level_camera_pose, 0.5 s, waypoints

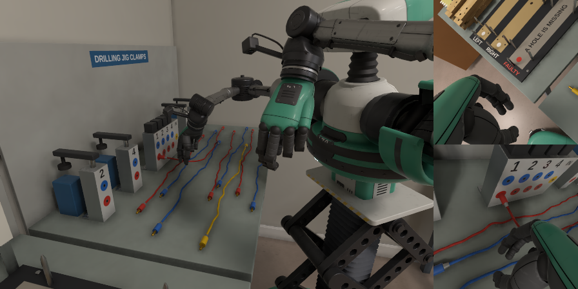R -117 369 826, -7 97 -24, -40 19 90, 25, tips 15 27 124, 24 67 125, 6 67 125, -10 40 66, -22 39 60. L 106 184 432, 8 96 26, 50 -27 82, 24, tips 15 -27 124, 24 -67 125, 7 -67 125, -10 -41 66, -21 -39 60. Base. Camera 1310, 0 35 94, 100 0 0
R471592457493597476460519590025t500500500i500500500m500500500r500500500l500500500 L526546358508596526550473582024t500500500i500500500m500500500r500500500l500500500 B500500500

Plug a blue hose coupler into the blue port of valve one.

R466595445495599485421505561025 L526546358508596526550473582025l499500500
